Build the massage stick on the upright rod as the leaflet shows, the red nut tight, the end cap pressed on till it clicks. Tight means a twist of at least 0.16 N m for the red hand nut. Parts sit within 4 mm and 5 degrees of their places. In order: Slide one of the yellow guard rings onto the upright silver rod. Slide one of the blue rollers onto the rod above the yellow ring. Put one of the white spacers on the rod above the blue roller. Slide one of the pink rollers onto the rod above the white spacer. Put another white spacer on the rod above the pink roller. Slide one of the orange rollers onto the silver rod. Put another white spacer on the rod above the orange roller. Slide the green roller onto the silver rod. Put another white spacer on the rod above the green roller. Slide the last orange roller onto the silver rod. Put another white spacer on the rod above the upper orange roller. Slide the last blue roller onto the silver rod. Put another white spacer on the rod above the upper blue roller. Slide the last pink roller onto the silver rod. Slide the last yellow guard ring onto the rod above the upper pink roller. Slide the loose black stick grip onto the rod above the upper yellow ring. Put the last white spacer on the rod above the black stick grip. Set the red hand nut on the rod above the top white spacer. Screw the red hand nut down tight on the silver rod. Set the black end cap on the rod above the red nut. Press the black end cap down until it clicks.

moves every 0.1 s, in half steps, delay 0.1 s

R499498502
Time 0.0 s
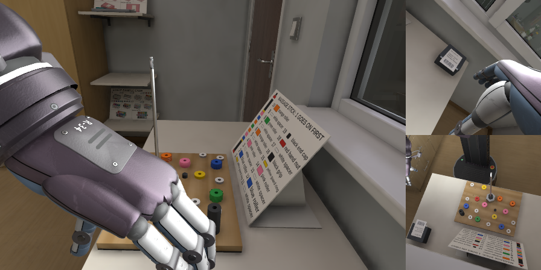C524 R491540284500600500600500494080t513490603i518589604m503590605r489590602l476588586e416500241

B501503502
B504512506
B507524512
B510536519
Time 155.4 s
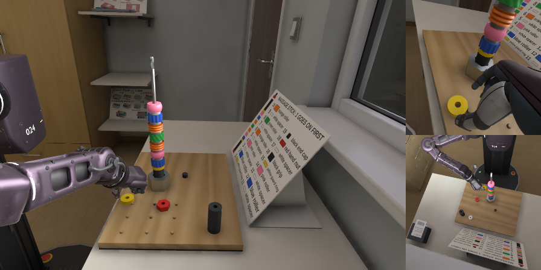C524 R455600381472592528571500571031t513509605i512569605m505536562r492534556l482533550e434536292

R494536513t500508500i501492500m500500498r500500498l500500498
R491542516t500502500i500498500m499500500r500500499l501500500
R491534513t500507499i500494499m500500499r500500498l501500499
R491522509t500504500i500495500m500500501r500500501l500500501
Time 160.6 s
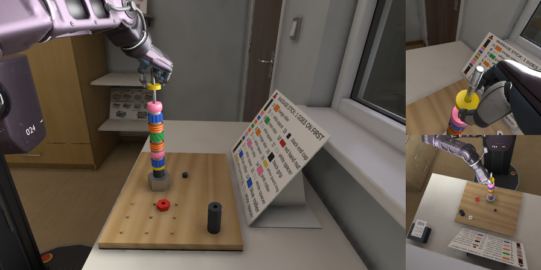C524 R472534400479590537587500550018t513518604i513560605m505537557r492535550l482534545e440501308

R499530502t500502500i500498500
R499516502t500499500i500501500
Rt500497500i500503500
Rt500495500i500505500
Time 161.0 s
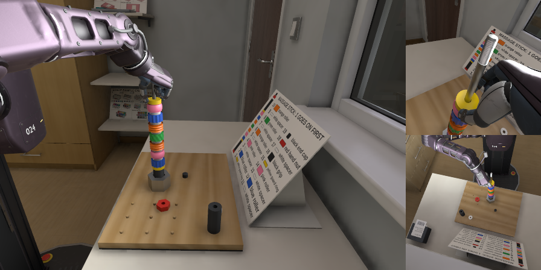C524 R472541400479590537587500550019t513517604i512561606m505537557r492535550l482534545e441504307

R499500502t500494500i500507500m500500502r500500502l500500501
Rt500496500i500505500m500499503
Rm500499504r500500503l500500501
R500496497l500500501
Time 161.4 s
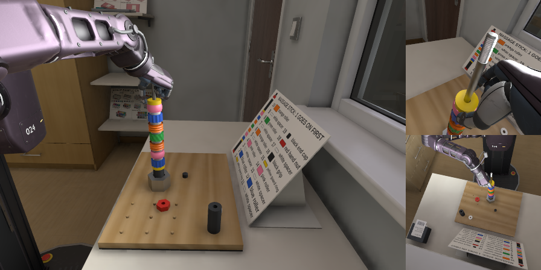C524 R472542400479590537587500550027t513512604i512567606m505537559r492535552l482534546e441504307

R508492486m500500502l500500501
R518490468500502500500i500499500r500500501l500500501
R531498449500506500500r500499502l501499503
R542512437498512499500m500500501
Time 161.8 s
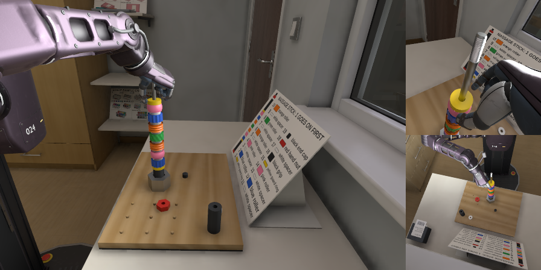C524 R474541397479590537587500549028t513511604i512568605m505536562r492535554l481534547e440505305

R550534430497518500500
R554552428496524499500e480532469
R554564430496526499500e482530473
R553568435497528498500
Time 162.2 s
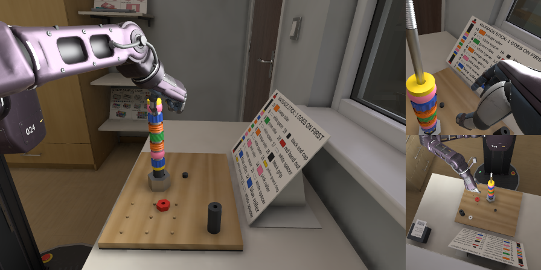C524 R484546384483591538592501540028t513511604i513567606m505536562r492534555l482533550e437511299

R553574439497530498500
R552576444497530498500
R551576445498530499500
R551576445498528499500
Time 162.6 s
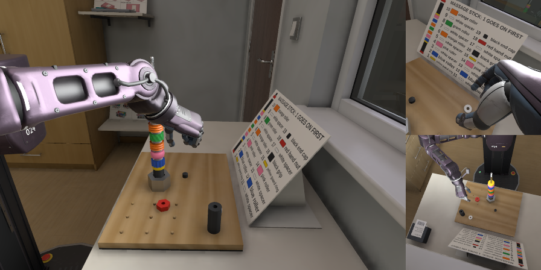C524 R495561371491592539598500521028t513511604i513567606m505536563r492534555l482533550e435518295

R552578444498528499500
R550578447498526499500e509524501
R545572454498524499500e513520506
R538564463498522499500
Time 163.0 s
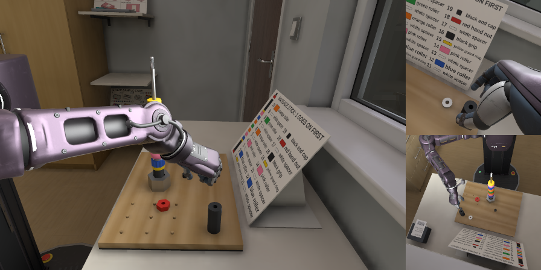C524 R505576360499592540600500503028t513511604i513567606m505536563r492534555l482533550e436524294

R526550477500516500500
R516534487500510500500
R505516496
hold
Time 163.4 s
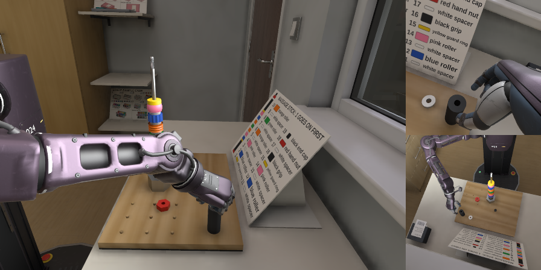C524 R512587354503592539600500492028t513511604i513567606m505536563r492534555l482533550e438527296

hold
hold
hold
R499516512t500502500i500498500
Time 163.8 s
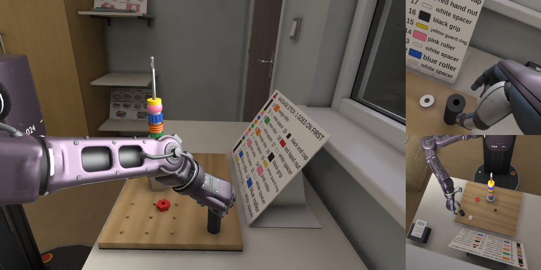C524 R512587354503592539600500491028t513511604i513567606m505536563r492534555l482533550e438528296

R501532520t500504500i500496500
R501540523t501509499i501491499m500500498r500500498l500500499
R500534517t500503500i500497500m500500499r499500500l500499500
R499522512t500507499i501493499m500500499r500500499l500500499
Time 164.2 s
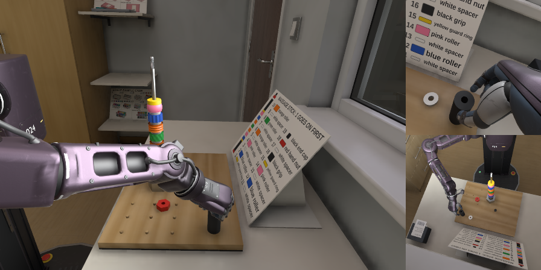C524 R512593357503592539600500491019t513516604i513561605m505536562r492534555l482533549e441530298

R498510506t499503500i499496500m500500501r500500501l500500501
hold
R499500502i500497499
Rt501507499i502492498m500500498r500500498l500500498
Rt501513497i502486496m500500497
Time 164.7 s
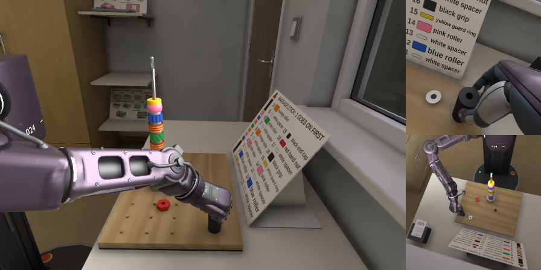C524 R512595358503592539600500491017t512518604i512559605m505536562r492534555l482533550e442531299

R499500502i502487497l501500498
R499492502t501514497i501487497m500500497r500500498l501500498
R499478502t501512498i501489498m500500497r500500498
R497460505t501507499i501494499r500500498l500500498e493478495
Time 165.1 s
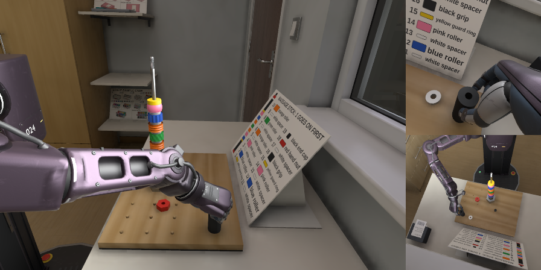C524 R512595358503592539600500491015t513519604i513557605m505536559r492534553l483533548e442531299

R493448507500498500500t501505499i501495499m500500497r500500498l500500498e494470498
R485434514500494500500r500500498
R477416525500488500500t500505499m500501498l500501498
R469402534500482500500r500501499l500501499
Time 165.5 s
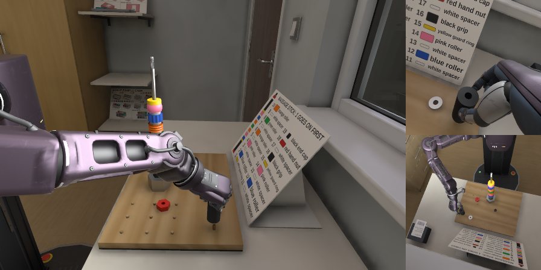C524 R511586359503592539600500492015t513519604i513558605m505536555r492534550l482533545e440526298

R464396541500480500500
R463398542502480501500t500507499i501493499r499501499
R464398543502480501500t501509498i501491498m500500499r499501499l500501499e492460504
R466398542500480500500t501510498i501490498r500501498e494458508
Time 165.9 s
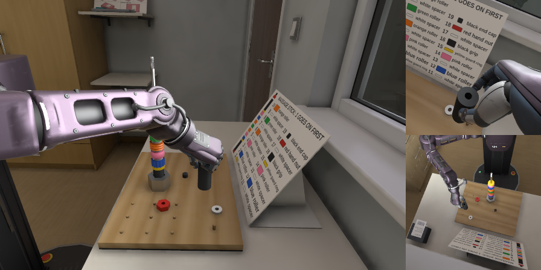C524 R505567366498592540600500504016t513519604i513558605m505537554r492535549l482534545e438520297

R464396543498480499500t501512498i501488497e496456512
R464398541498478499500t501513497i502487496m500501499l500500499e497460515
R465396539500478500500t501514497i502487496e498462516
R465396536500478500500t501516496i502485496r499501499e499460519
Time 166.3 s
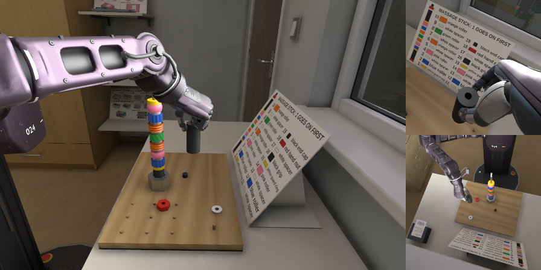C524 R498547374493592538598500518015t513520604i512557605m505537553r492536548l482535543e437511299

R463396538500478500500e499458522
R461396538500478500500
R460400540499478502500
R458400542500478500500
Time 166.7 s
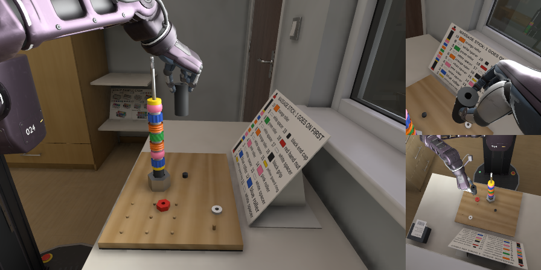C524 R491527381488592537595500532015t513520604i512557605m505538553r491536547l482535543e437503303

R457402543500480500500
R454410544500482500500e496454537
R454422544500486500500
R460440540500490500500
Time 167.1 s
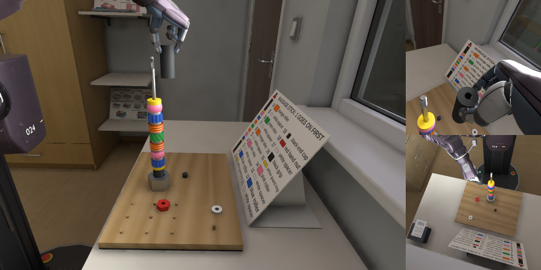C524 R482508389482592535589500545015t513520604i512557605m505538553r491536547l482535543e437495310

R469460534500494500500
R478478524
hold
hold
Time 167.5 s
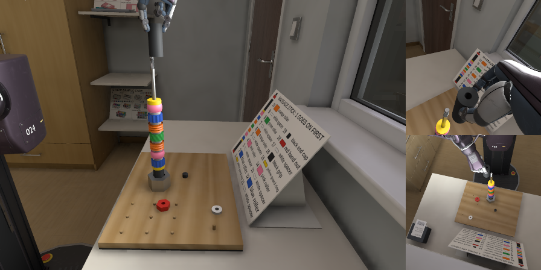C524 R476499395481592533587500550015t513520604i512557605m505538553r491536547l482535543e436489315

Rt500510498i502489498
Rt500506499i501493499
R497500505m500499501r500500501
R488498516r500499501l500500501
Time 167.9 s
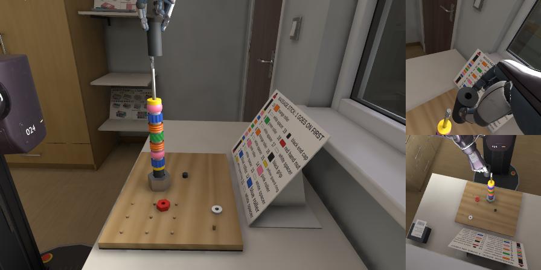C524 R476499396481592534587500550015t512520604i512558606m505538553r491536547l482535543e436489315

R480498528
R480502528
R486510520
R494520508
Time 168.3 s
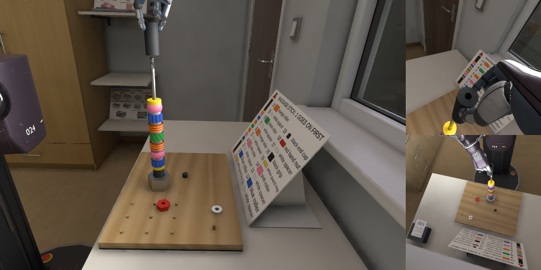C524 R473499399481592533587500549015t512519604i512558606m505537554r491535548l481535544e436488317

R498532503
R499556502e502518480
R498580503e506526475
R499594502e507532473
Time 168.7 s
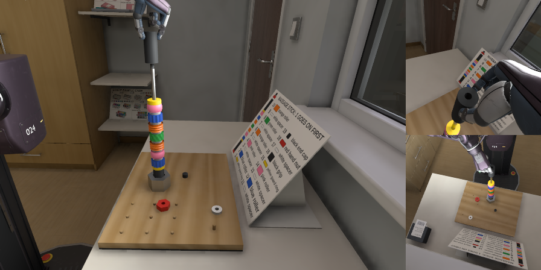C524 R472505400481592534587500549015t512519604i512558606m505537554r491535548l481535544e437490315

R499592502t501509498i502491498m500500501l501500500e509534477
R499574502t500507498i501493498e507526483
R496552502t500506499i501494499e504518488
R496528502t500502500i500498500m500500499l499500500
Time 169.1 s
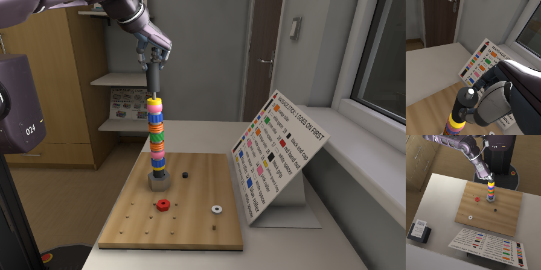C524 R473523400481592534587500549015t512519604i513557606m505537554r491535548l482535544e438496311

R498512503t500499500i500501500m500500499
R499504502t501497500i500503500
Rt501495500i500505500
Rt501492500i500509500m500499504r500499503l501499502
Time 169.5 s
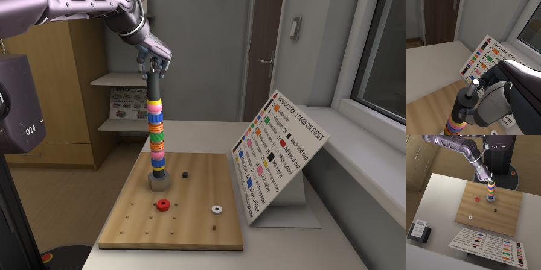C524 R472527400481592534587500549018t512518604i512559606m506537554r491535548l481535544e439497310

Rt500496500i500506500m500499506
Ri500503499m500499506l501499505
R502496497m500500505r500500502
R509490484l501499503
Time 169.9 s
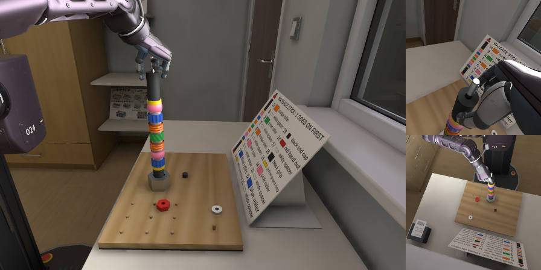C524 R472527400481592534587500549026t513512604i512566606m506536559r491534551l481534546e439497310

R520494468t500501500i500499500m500501502r500500502l501499502
R533514457500504500500l501500501
R543540452500510500500r500500502
R551564453498516499500l500500501
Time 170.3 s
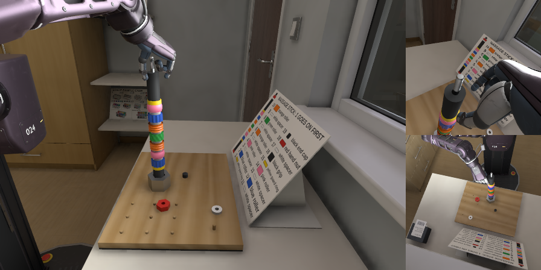C524 R476527395481592534587500549025t513513604i512565605m505537562r491534553l482533549e438500307

R553582456498520499500r500500502e499536477
R554592462498520499500e503534482
R551596465498520499500e506534487
R550600467498522499500
